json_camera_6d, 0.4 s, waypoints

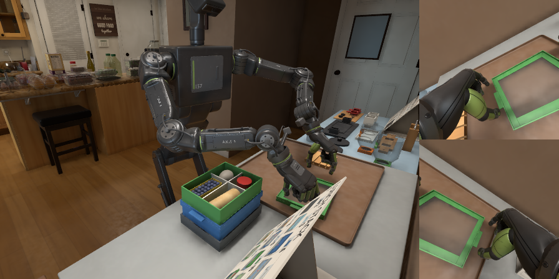R 278 178 705, 11 85 52, 79 25 -56, 42, tips 15 8 125, 15 86 126, 6 44 74, -10 40 66, -21 39 60. L 424 109 876, -11 96 26, -78 -25 57, 42, tips 15 -8 124, 15 -86 125, 6 -44 74, -10 -40 66, -22 -39 60. Base. Camera 512, 0 -92 -40
{"right": {"position": [0.278, 0.178, 0.705], "rotation": [0.606, -0.473, 0.640, 0.788, 0.246, -0.565], "gripper": 0.042, "thumb": [0.015, 0.008, 0.125], "index": [0.015, 0.086, 0.126], "middle": [0.006, 0.044, 0.074], "ring": [-0.010, 0.040, 0.066], "little": [-0.021, 0.039, 0.060]}, "left": {"position": [0.424, 0.109, 0.876], "rotation": [-0.611, 0.138, -0.780, -0.784, -0.247, 0.570], "gripper": 0.042, "thumb": [0.015, -0.008, 0.124], "index": [0.015, -0.086, 0.125], "middle": [0.006, -0.044, 0.074], "ring": [-0.010, -0.040, 0.066], "little": [-0.022, -0.039, 0.060]}, "base": [0.000, 0.000, 0.000]}

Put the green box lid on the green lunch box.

{"right": {"position": [0.281, 0.218, 0.731], "rotation": [0.606, -0.473, 0.640, 0.788, 0.247, -0.564], "gripper": 0.043, "thumb": [0.015, 0.007, 0.125], "index": [0.015, 0.086, 0.126], "middle": [0.006, 0.044, 0.074], "ring": [-0.010, 0.040, 0.066], "little": [-0.021, 0.039, 0.060]}, "left": {"position": [0.419, 0.147, 0.894], "rotation": [-0.600, 0.148, -0.786, -0.791, -0.251, 0.557], "gripper": 0.043, "thumb": [0.015, -0.007, 0.124], "index": [0.015, -0.087, 0.125], "middle": [0.006, -0.044, 0.074], "ring": [-0.010, -0.040, 0.066], "little": [-0.021, -0.039, 0.059]}, "base": [0.000, 0.000, 0.000]}
